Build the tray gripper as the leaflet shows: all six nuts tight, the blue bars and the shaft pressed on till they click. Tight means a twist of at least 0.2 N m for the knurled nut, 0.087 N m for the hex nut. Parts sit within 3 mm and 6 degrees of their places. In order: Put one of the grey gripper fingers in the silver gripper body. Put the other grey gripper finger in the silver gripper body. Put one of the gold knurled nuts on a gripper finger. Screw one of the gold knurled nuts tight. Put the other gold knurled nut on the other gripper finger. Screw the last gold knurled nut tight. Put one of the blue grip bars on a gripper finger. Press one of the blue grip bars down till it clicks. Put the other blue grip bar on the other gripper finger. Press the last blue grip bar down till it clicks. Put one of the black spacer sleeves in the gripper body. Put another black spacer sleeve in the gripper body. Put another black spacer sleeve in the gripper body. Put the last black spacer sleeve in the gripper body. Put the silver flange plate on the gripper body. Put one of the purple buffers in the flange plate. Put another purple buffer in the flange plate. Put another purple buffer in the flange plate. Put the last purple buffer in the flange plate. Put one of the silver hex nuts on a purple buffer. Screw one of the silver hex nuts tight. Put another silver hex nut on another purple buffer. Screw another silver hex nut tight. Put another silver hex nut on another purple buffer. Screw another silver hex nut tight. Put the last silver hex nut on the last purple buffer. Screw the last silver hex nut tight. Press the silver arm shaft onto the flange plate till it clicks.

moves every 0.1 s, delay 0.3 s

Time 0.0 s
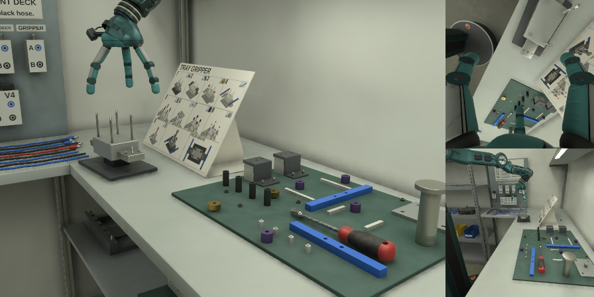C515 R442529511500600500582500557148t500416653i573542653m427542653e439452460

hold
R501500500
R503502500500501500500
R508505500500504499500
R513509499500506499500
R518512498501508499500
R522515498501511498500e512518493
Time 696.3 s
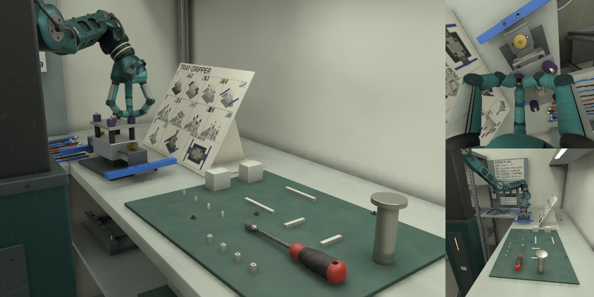C515 R439552534499600500402499517013t500485637i512507637m487507637e407497473

R501500499501445500500i500500499
R501500500501465499500
R501499501501486500500
hold
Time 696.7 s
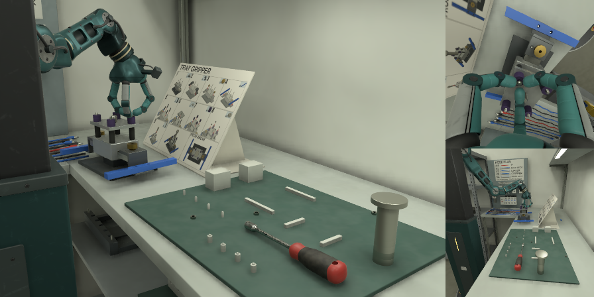C515 R439552534499600499421499438015t500484637i513508637m486508637e407506461

R500500500
hold
hold
R500501499
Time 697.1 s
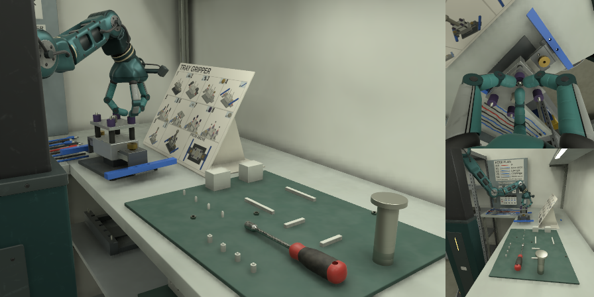C515 R440551534500600500445500417014t500484637i513508636m487508636e408507459

R500501498
hold
hold
hold
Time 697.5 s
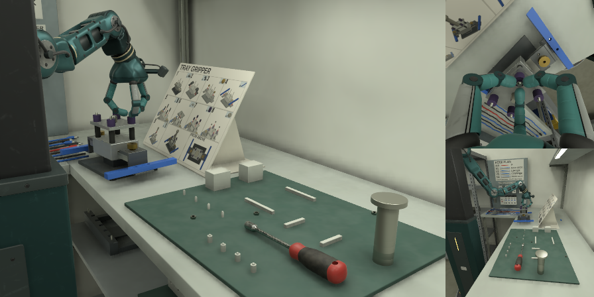C515 R440552534500600500444500417014t500484637i513508636m487508636e408508458

Rt500505500i496498500m504498500
hold
Rt500505500i496498500m504498500
Rt500500499i496498500m504498500
R499501499499501500500t500499499i496498500m504498500
R499501499499505500500i496498500m500500501
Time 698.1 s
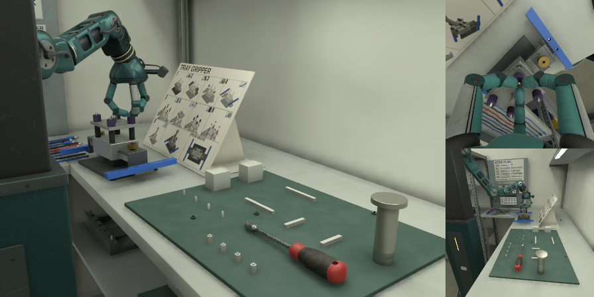C515 R440552534500600500444500417009t500487637i511506636m489506636e408508458

R500501499500523500500t500504498i496498497m504498497
R500501500500544500500
R500501501499555500500i497498496m505497495
R500501501499558499500t500506497i496498496m507496495
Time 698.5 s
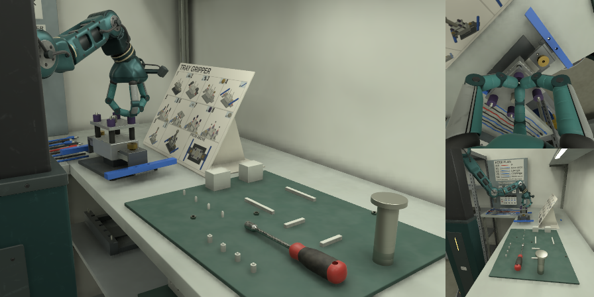C515 R440552534500600500442500419005t500487636i508505637m491505637e408507459

R500501500499559499500i494497496m507496495
R500501500500559500500i493496495m508495494
R500501500499559500500t500506496
R500501500499557500500t500506496i492496494m509495493
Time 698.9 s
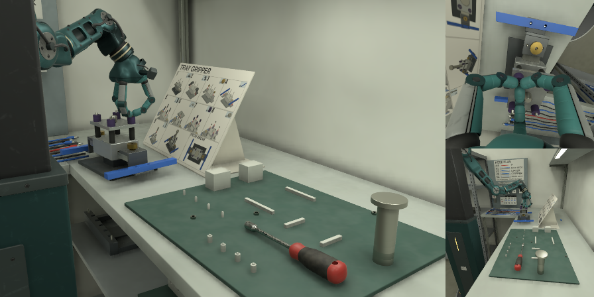C515 R440552534499600500403499475006t500488636i509505636m490506637e406503466

R500501499499552500500
R501501499500546500500t500507495i491495493m511494492
R501501499500538500500
R501501499499522500500t500508494i489494491m513493490
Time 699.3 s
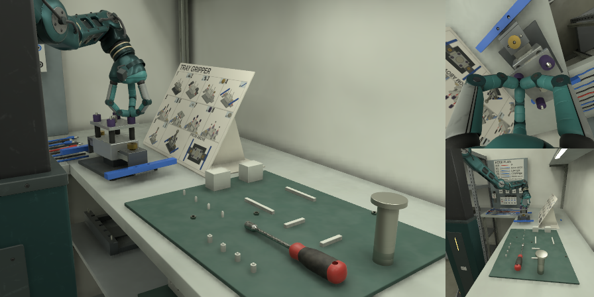C515 R439552534500600500417499555005t500489636i508505636m490506637e409490480

hold
R500501499500501501500t500509494i487494490m514493489
Rt500510493i487494489m515492488
Ri486493489m516492488
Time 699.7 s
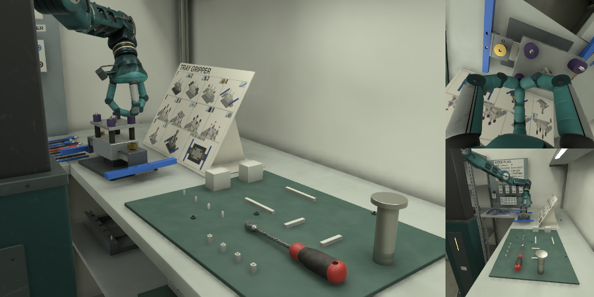C515 R439552534500600500455500589006t500489636i509505637m489506637e414475489

Rt500507495i490495493m511494492
Rt500502499i498499498m503499498
R500501499500494500500t500499500i501500500m499500500
R500501499500480500500t500498500i501501500m499501500
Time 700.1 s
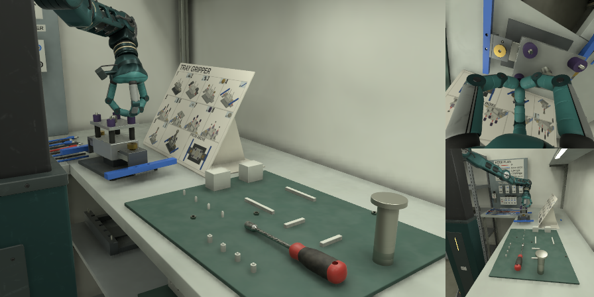C515 R439552534500600500457500590006t500489636i509505637m489506637e414474489

R500501499501466500500t500497500i502501500m498501500
R500501499501455500500t500497500i503502500m497502500
R500500500501447500500
R500500500501443500500
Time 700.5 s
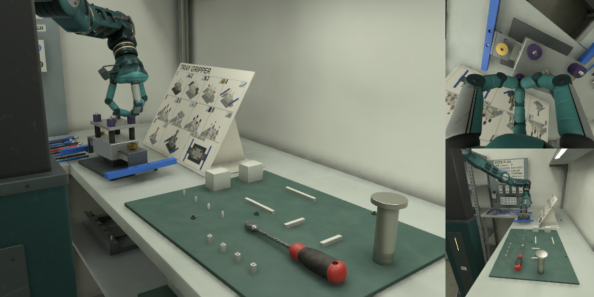C515 R440552534500600499442500581008t500488636i510506637m489507637e413479487

R500500500501441499500
R500500500501441499500m501500500
R500500500501441499500
R501500499501442500500
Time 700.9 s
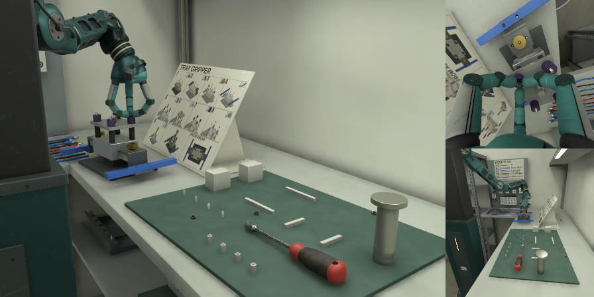C515 R440552534499600500402499520014t500485636i512507637m486508637e408495475

R501500499501442500500
R501500500501453500500
R501500500501474500500
hold
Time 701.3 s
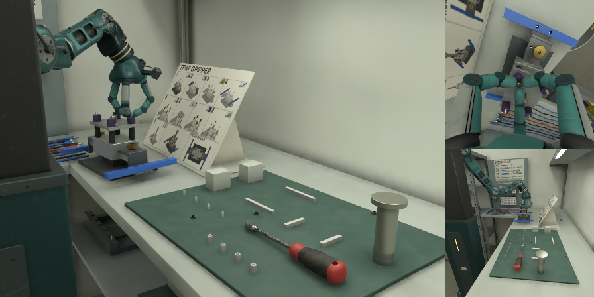C515 R439552534499600499420499440013t500485636i513507637m487508637e406505463

R499500500500499500500
hold
R500500500500511500500
R500500499500533500500
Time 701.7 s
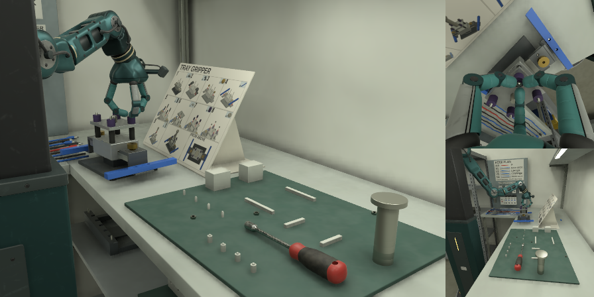C515 R440552534500600500444500417013t500485636i513507637m487508637e408508458

R500500500500540500500
R500500501500525499500
hold
hold
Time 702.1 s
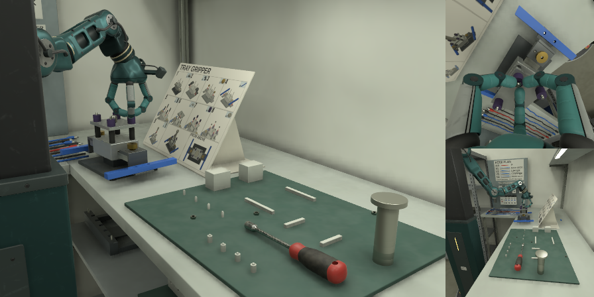C515 R440552533499600500423500436013t500485636i513507637m487508637e407507460

hold
Rt500505501i495497500m505497500
hold
Rt500505500
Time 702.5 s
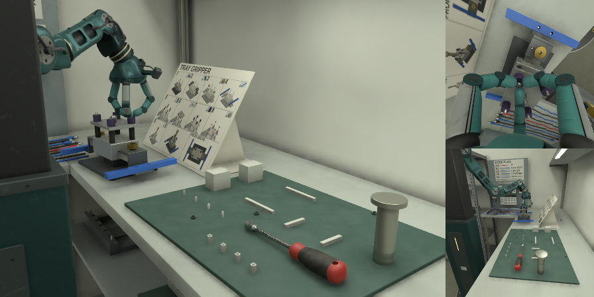C515 R440552534500600500415500447013t500485636i513507637m487508637e406506462

Rt500500499i495497499m501500499
Rt500504497i496498497m505497496
Ri495497496m506497496
hold
hold
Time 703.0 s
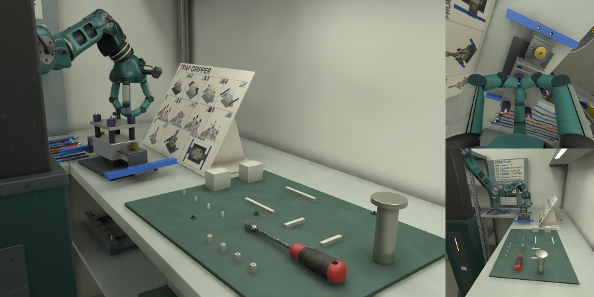C515 R440552534500600500415500447005t500488637i508505637m490506637e406506462

Rt500505497i495497496m506496496
Ri494497495m507496495
R500501500500504501500t500506496i493496494m508495494
R500501500500510501500
R500501500500515500500t500507495i492495493m509494493
R500501500500518499500
R500501500500519500500t500508495i490494492m511494492
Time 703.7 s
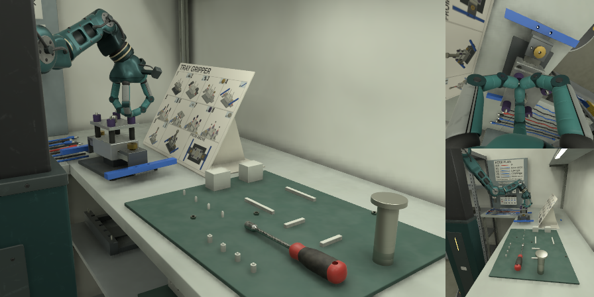C515 R440552534499600500413500450005t500489637i508505637m490506637e406506462

R500501500499519500500
R500501500499519500500t500509494i489493490m512493490
R500501500500518500500
R500501500500515500500t500510493i487493489m514492489
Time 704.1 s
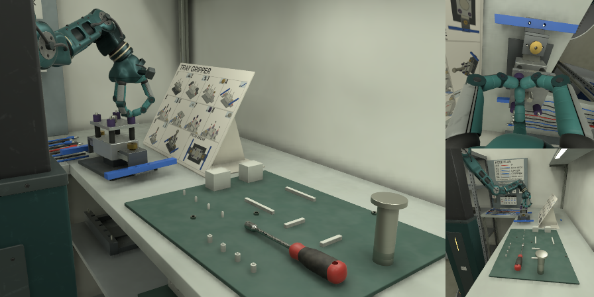C515 R440551534500600501404500473005t500489637i508505637m490506637e406504465

Ri486492488m514491488
R500501500499503500500
Rt500511492i485491487m516491487
Rt500512492i484491486m516490486
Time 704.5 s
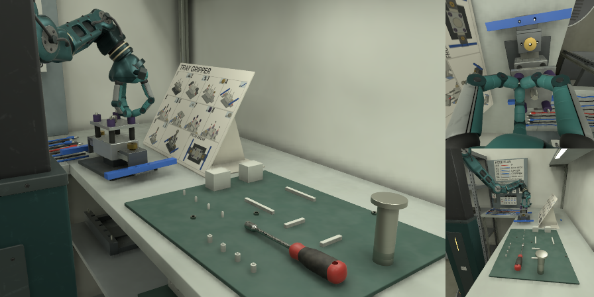C515 R440551534500600500400500495006t500489637i509505637m490506637e406501469

Rt500507496i491495493m510494493
Rt500501499i499499499m501499499
Rt500499500i501500500m499500500
Rt500498500i502501500m498501500
Rt500497500i503501500m498501500
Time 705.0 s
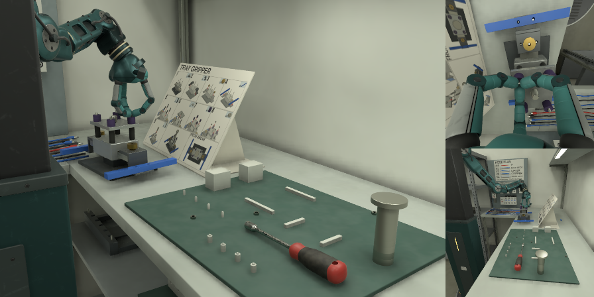C515 R440551534500600500400500496006t500489637i509505637m490506637e406500470

Rt500496500i503502500m497502500
R500500500m497502500
Rt500499500i503502500m498501500
Ri502501500
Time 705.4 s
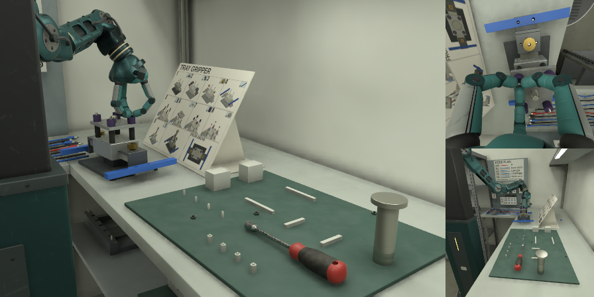C515 R440552534500600499400500497010t500486637i510506637m488507637e406500470

Rm501500500
Rm501499499
hold
Ri500500499
hold
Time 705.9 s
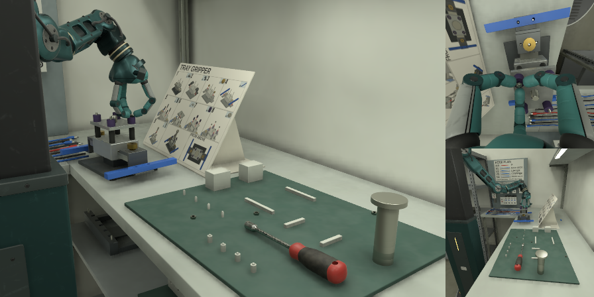C515 R440552534500600499400500496014t500484637i513508637m487508637e406500470

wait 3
R500490501t500497499i503502500m497502500
R501480499
R507475491501501500500
R514479480500502500500t500499500
R524487467500503500500
R531495457500504500500
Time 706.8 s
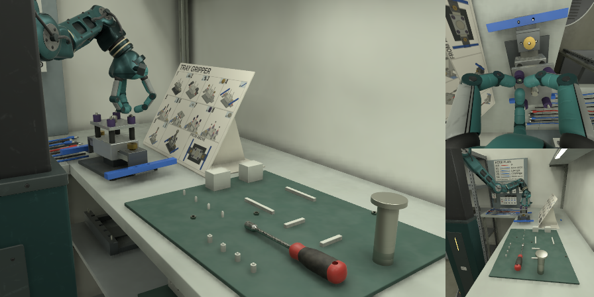C515 R440548534500600500400500496018t500482636i515509636m485509636e406500470

R535500452499504501500
R535501452499504501500
R535501452499504500500
R534502452500504499500
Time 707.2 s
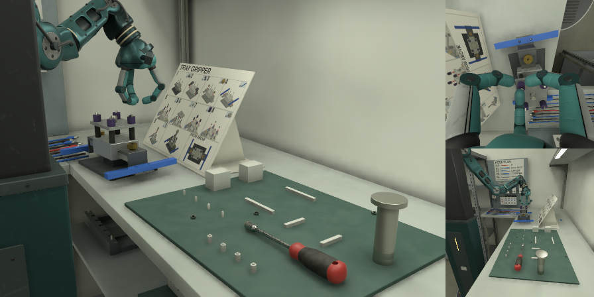C515 R449542522500600501400500501021t500481636i516509636m484509637e409505462

R532505452500504499500
R530510451499504500500
R526515450499505500500
R523520450500505500500
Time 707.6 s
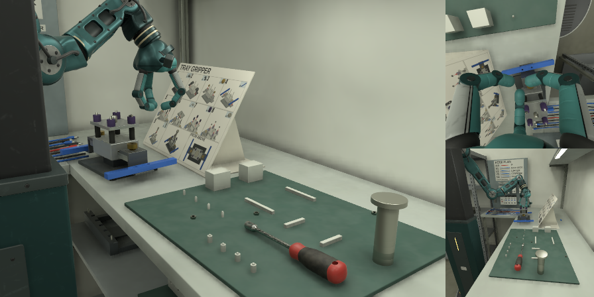C515 R463542502500600500400500506021t500481636i516509636m484509637e414510451

R519524450500504499500
R517527451500504499500
R516528452499504499500
R516529452499504500500
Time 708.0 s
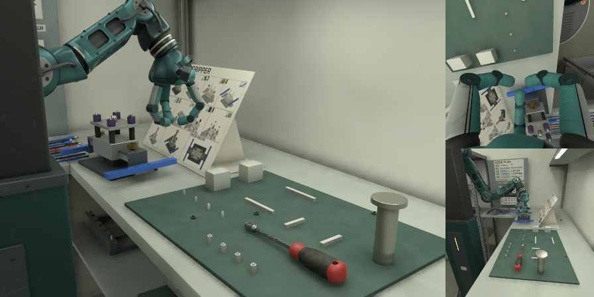C515 R474548481499600500401499513021t500481636i516509636m484509637e414514439

R516529453500504500500
R514530457500504499500
R509528471500503499500
R504524486
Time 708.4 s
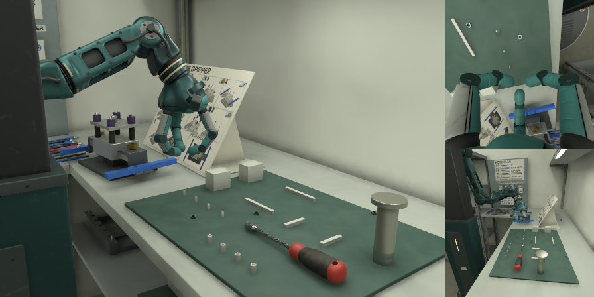C515 R481560461499600500402499518021t500481636i516509636m484509637e411517428

R501515496
hold
hold
hold
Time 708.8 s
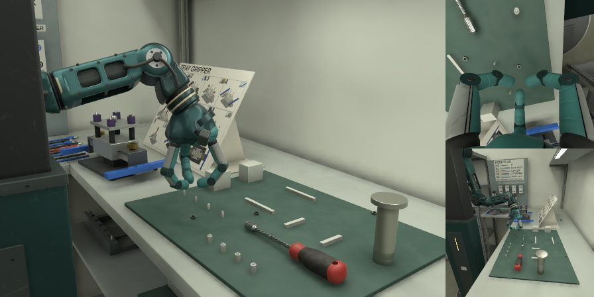C515 R485571448499600501403499522021t500481636i516509636m484509637e408518424

R501507500
R501515500
R501521500
R500523500
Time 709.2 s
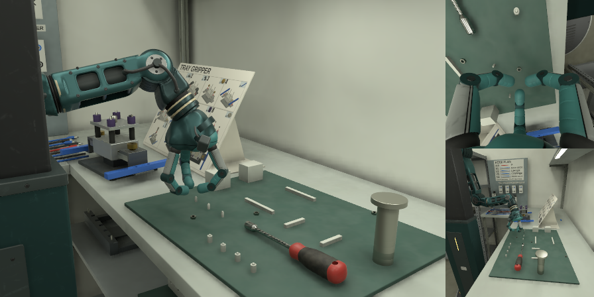C515 R485573448500600500403500522021t500481636i516509636m484509637e408518424

R500522500
R500519500
R500514500
R500510500
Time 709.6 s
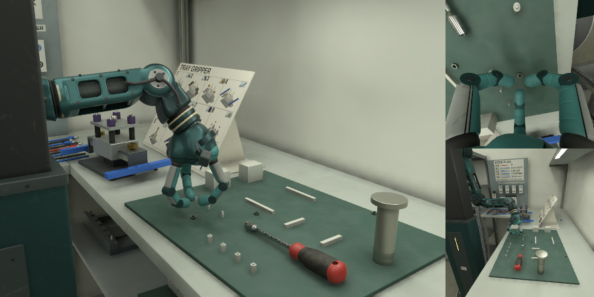C515 R485580447499600500402499522021t500481636i516509636m484509637e408518424

hold
hold
R500501500
hold
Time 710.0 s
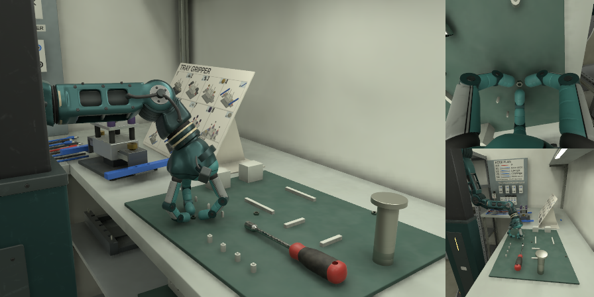C515 R485587447500600500403500522021t500481636i516509636m484509637e409518424

Rt500503500i498499500m502499500
Rt500505500i496498500m504498500
hold
Rt500504501i496498501m504498501
Rt500503501i496498501m504498501
Rt500503501i496498501m504498501
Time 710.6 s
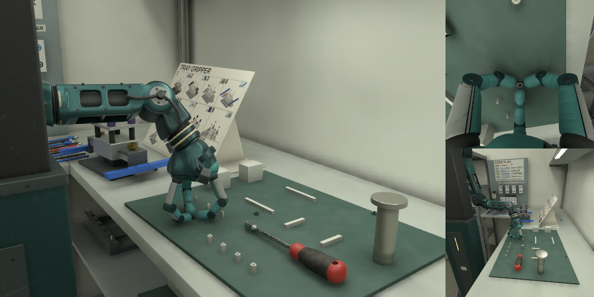C515 R485587448500600500403500522015t500485636i514508636m486508636e409518424

Rt500504500i496498500m504498500
R500501500499500500500t500500499i499500500m501500500
R500498500t500501498i497498497m503498497
R500494500t500502497i496497496m505497496
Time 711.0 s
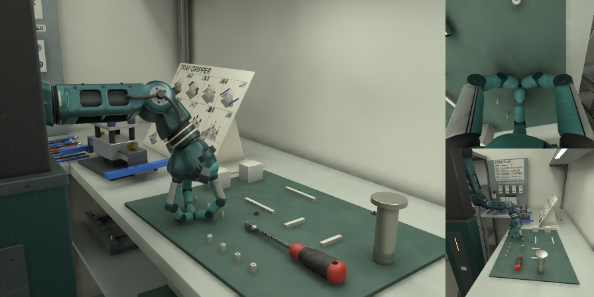C515 R485587448500600500403500522007t500489637i510506637m490506637e409518424

R500487500
R500480500
R499471500
R499464500
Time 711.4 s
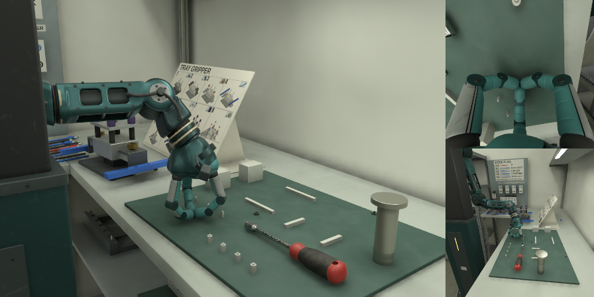C515 R485585448500600499403500522005t500489636i509505636m491505636e409518424

R500466500
R500474501
R500486501
R500495500
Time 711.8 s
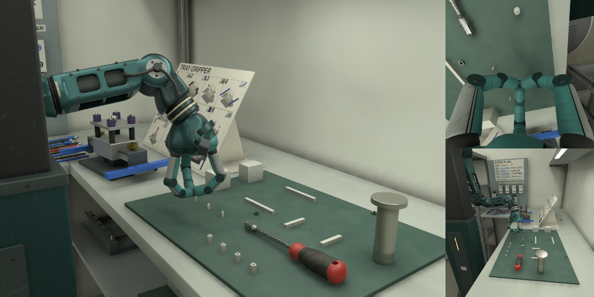C515 R485573447500600500403501522005t500489636i509505636m491505636e408518424

hold
hold
B501500501
B509500506
B523500515
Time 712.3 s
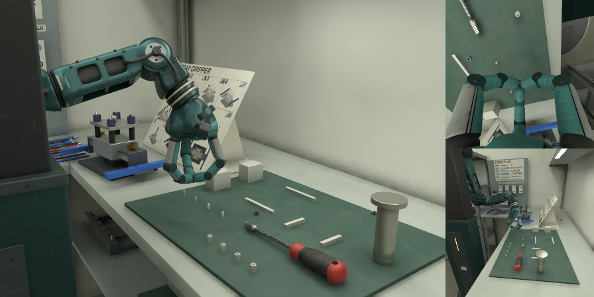C515 R485567448500600499403500522005t500489636i509505636m491505636e409518424

B533501522
B531501521
B519500511
B506500495
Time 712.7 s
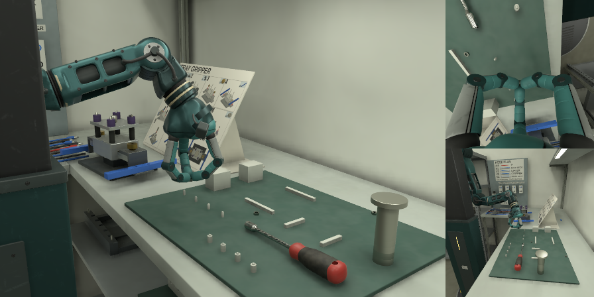C515 R483567451500600500402500521005t500489636i509505636m491505636e406518427

B499500477
B498500459
R503500497 B499500444
R499500503500501500500 B500500435
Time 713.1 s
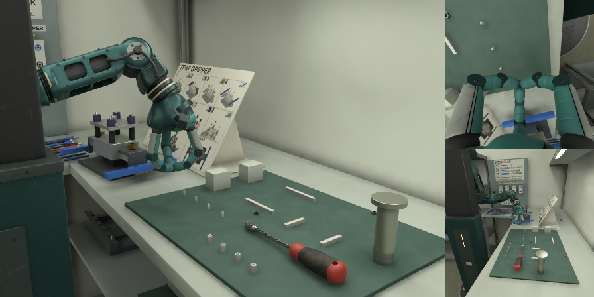C515 R474567464501600498401501517005t500489636i509505636m491505636e400518435

B501500433
B501500438
B500500449
B500500465
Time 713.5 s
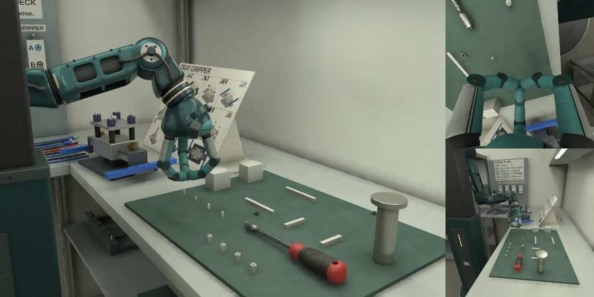C515 R483568449500600500405500532005t500489636i509505636m491505636e404518434

B500500483
R499499501
R498499503
hold
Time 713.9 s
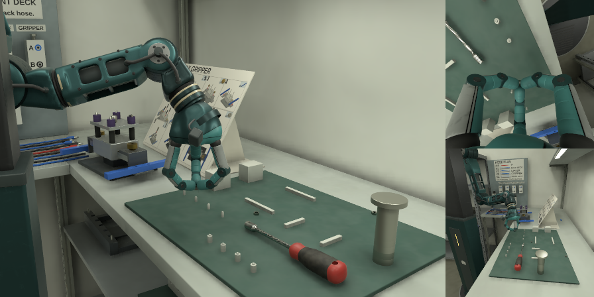C515 R488568436500600500411500546005t500489636i509505636m491505636e408518433

hold
R501500499500499500500
hold
hold
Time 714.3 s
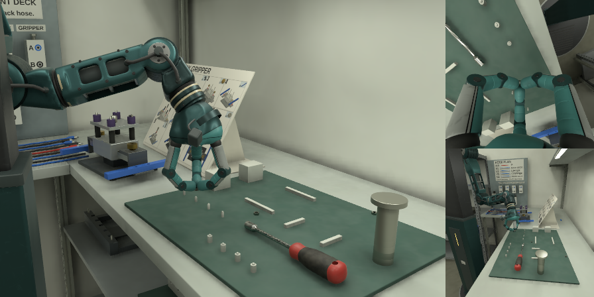C515 R488567437500600500412500547005t500489636i509505636m491505636e408518432

hold
R501498510500497500500
R503496521500494500500
R506492536500489500500
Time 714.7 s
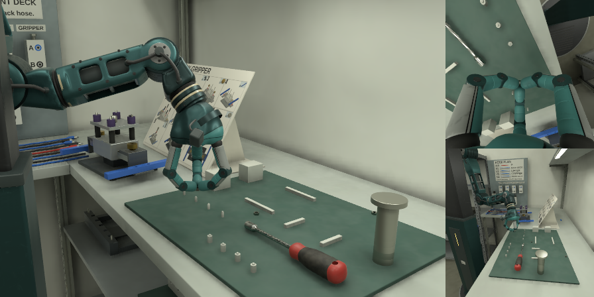C515 R488567436500600500411500546005t500489636i509505636m491505636e408518432

R507490547500486500500
R507489554500484500500
R507488557500484500500
R506487557501483500500
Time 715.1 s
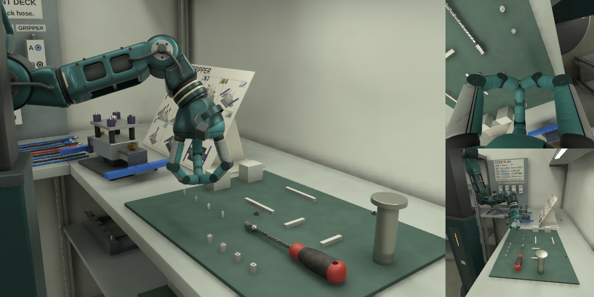C515 R489566444500600499408500538005t500489636i509505636m491505636e410518434

R502487556501482500500
R492485554501481500500
R481483550501481500500
R469482543501482500500
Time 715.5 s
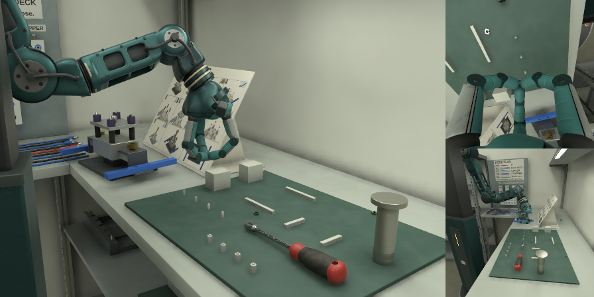C515 R492561467500600499401500516005t500489636i509505636m491505636e417515442

R460482537500482500500
R454482532500483501500
R453482530500483501500
R455484530501484501500
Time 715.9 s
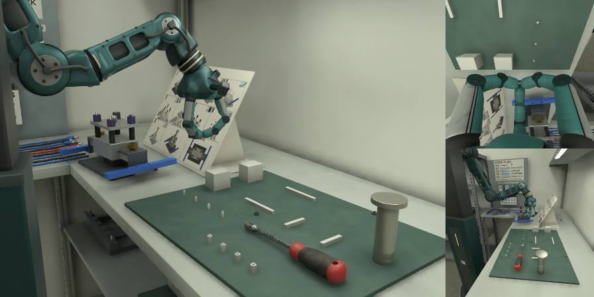C515 R486554488501600499401501489005t500489636i509505636m491505636e417514448

R456486532501484501500
R459489534500484501500
R461492535500485501500
R465495537500486501500
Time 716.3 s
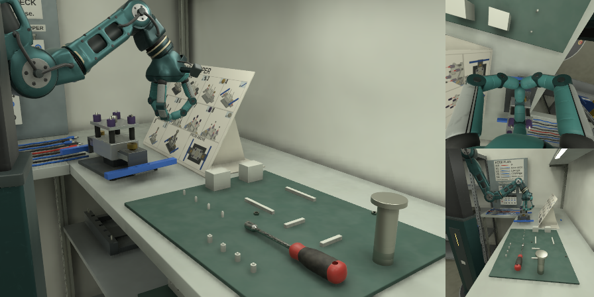C515 R467547502501600499406501465005t500489636i509505636m491505636e410515450

R468498538500486501500
R471500538500487500500
R472501539501487500500
R472501539501487501500
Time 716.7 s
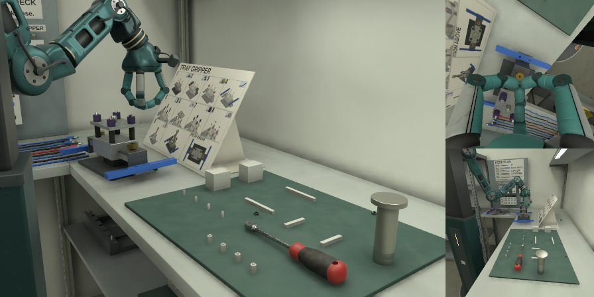C515 R451543516500600499416500445005t500489636i509505636m491505636e406514455

R472502538501487501500
R472502538500487500500
R474501537500488500500
R478500531501490500500
